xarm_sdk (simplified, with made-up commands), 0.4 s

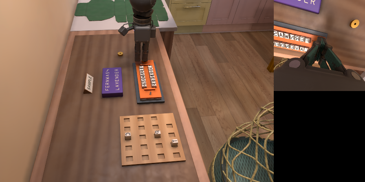R 723 -88 61, 0 0 -100, 19 -98 -1, 0. Camera 630 606 555, 11 -71 -70, -99 -16 1
arm.set_servo_cartesian([723.2, -88.5, 60.6, -179.7, 0.1, 11.0])
arm.set_gripper_position(0)

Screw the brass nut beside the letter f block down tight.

arm.set_servo_cartesian([723.2, -88.4, 59.9, -179.7, 0.0, 11.0])
arm.set_gripper_position(205)
